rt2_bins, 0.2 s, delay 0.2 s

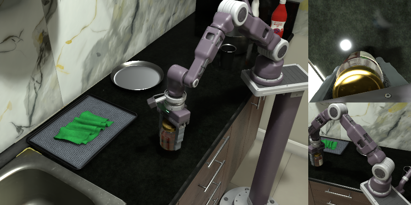R 557 205 66, 8 4 -100, 42 -91 0, 68. Camera 789 1023 883, -17 -77 -61, -98 21 0

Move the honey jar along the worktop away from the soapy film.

0 102 103 128 127 128 118 120
